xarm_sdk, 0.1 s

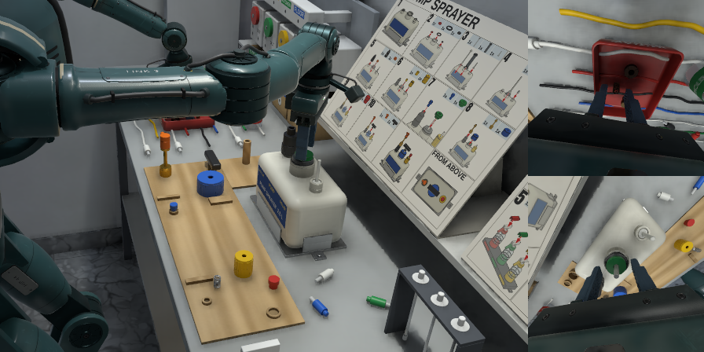R 578 -26 170, 0 0 -100, -61 -79 0, 52. L 472 474 30, 17 -3 -98, 14 99 -1, 30. Base. Camera 120 -933 689, 33 80 -50, 94 -35 7
right.set_servo_cartesian([578.2, -26.5, 170.0, 179.9, 0.0, -37.9])
right.set_gripper_position(400)
left.set_servo_cartesian([472.1, 473.8, 29.5, -179.7, 10.0, 172.1])
left.set_gripper_position(233)
base.move(0.0, 0.0, 0.0)

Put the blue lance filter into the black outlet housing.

right.set_servo_cartesian([566.2, -35.5, 201.0, 179.9, 0.0, -39.9])
right.set_gripper_position(230)
left.set_servo_cartesian([472.1, 473.8, 76.5, -179.7, 10.1, 172.1])
